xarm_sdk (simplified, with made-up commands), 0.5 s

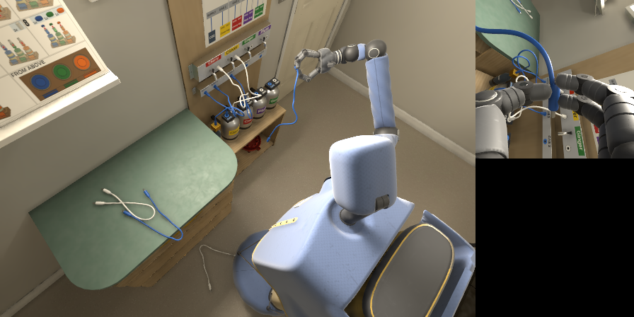R 598 -550 1175, 56 79 -26, 52 -9 85, 6, tips 0 -16 157, 15 10 161, -15 15 160. Base. Camera 151 317 1950, 32 -36 -88, -69 -72 5
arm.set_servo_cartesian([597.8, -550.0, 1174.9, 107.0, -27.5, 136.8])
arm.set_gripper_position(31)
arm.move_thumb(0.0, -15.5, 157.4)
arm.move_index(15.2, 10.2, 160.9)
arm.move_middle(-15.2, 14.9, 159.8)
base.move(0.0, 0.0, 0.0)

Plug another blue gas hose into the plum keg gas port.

arm.set_servo_cartesian([583.8, -621.0, 1039.1, 112.1, -37.0, 122.6])
arm.set_gripper_position(0)
arm.move_thumb(0.0, 0.2, 148.0)
arm.move_index(15.2, -4.9, 151.4)
arm.move_middle(-15.2, 0.1, 151.7)
